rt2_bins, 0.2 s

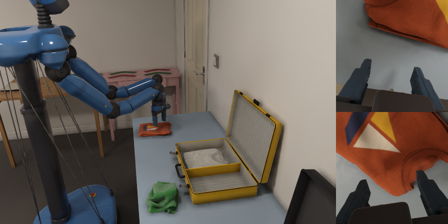R 594 -1 86, 0 1 -100, 78 63 0, 76. L 629 172 89, 0 -7 -100, -100 10 0, 65. Base. Camera 297 -1536 831, 21 89 -40, 97 -24 -4

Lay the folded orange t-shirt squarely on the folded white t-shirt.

0 131 124 128 130 129 101 55 128 120 128 128 128 129 79 128 128 128
